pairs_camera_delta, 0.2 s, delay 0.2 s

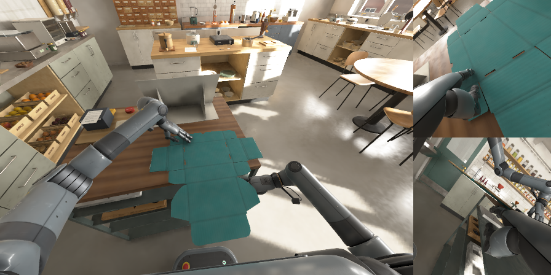R 183 265 639, -45 64 62, -89 -27 -36, 50, tips 28 82 93, 33 143 96, 6 153 102, -22 144 97. L -191 25 716, -29 71 64, -92 -3 -39, 53, tips 28 -82 93, 34 -144 95, 6 -160 92, -22 -146 95. Base. Camera 1412, 0 -69 -72

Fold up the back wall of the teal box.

R: position x=+3 y=-45 z=-40 rotation rx=-0.3 ry=+1.2 rz=+0.0 thumb thumb_x=+0 thumb_y=+0 thumb_z=+0 index index_x=+1 index_y=+1 index_z=+0 middle middle_x=+0 middle_y=+0 middle_z=+0 ring ring_x=+0 ring_y=+1 ring_z=+0 | L: position x=-5 y=+11 z=+7 rotation rx=-2.2 ry=-3.3 rz=+2.7 grip=-2 thumb thumb_x=+0 thumb_y=+0 thumb_z=+0 index index_x=+0 index_y=-5 index_z=-7 middle middle_x=+0 middle_y=+7 middle_z=+10 ring ring_x=+0 ring_y=-4 ring_z=-6 | base forward=+0 left=+0 turn_left=+0.0
